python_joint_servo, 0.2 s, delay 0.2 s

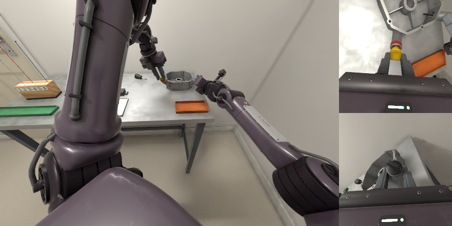R joints 81 -19 -79 38 -14 -5 -68, 669 354 65, 54 81 -24, 58 -56 -59, 29. L joints 148 4 122 89 66 40 25, 502 472 110, 32 -14 -94, 32 -91 25, 23. Torso joints 472. Camera 116 58 387, 53 49 -69, 67 -74 0
right.servo_j([1.408, -0.338, -1.380, 0.669, -0.252, -0.084, -1.192])
right.gripper.move(0.029)
left.servo_j([2.583, 0.076, 2.122, 1.551, 1.154, 0.692, 0.433])
left.gripper.move(0.023)
torso.move(0.472)

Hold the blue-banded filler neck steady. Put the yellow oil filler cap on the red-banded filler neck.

right.servo_j([1.409, -0.341, -1.380, 0.664, -0.253, -0.082, -1.192])
right.gripper.move(0.001)
left.servo_j([2.583, 0.077, 2.122, 1.549, 1.154, 0.693, 0.433])
left.gripper.move(0.036)
